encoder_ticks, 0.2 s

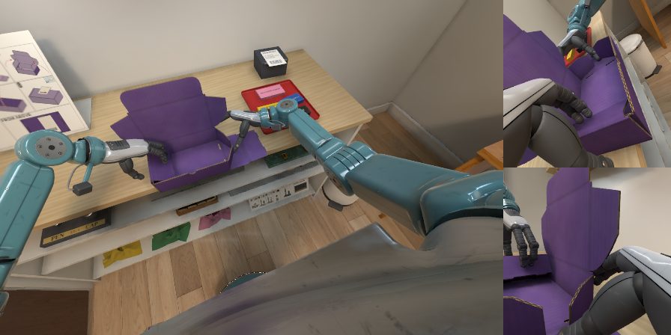R joints 47 16 -18 47 103 -67 -51, 586 -106 35, -17 78 -61, 75 50 43, 90, tips 22 -6 125, 21 100 126, 4 100 125. L joints 49 29 -37 88 71 -70 -40, 542 121 54, 4 -10 -99, -34 94 -11, 61, tips 15 -9 125, 21 -85 126, 4 -87 125. Torso joints 248. Base. Camera 154 -26 528, 49 -21 -84, -39 -92 0
2581,2227,1842,2586,3220,1281,1465,90,22,-6,125,21,100,126,4,100,125,2603,2377,1625,3053,2855,1252,1597,61,15,-9,125,21,-85,126,4,-87,125,248,0,0,2048

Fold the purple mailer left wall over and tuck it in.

2577,2217,1849,2554,3226,1270,1402,96,-6,-16,117,23,96,126,4,100,125,2629,2359,1618,2999,2889,1229,1530,60,15,-13,125,21,-83,126,4,-90,125,247,0,0,2048
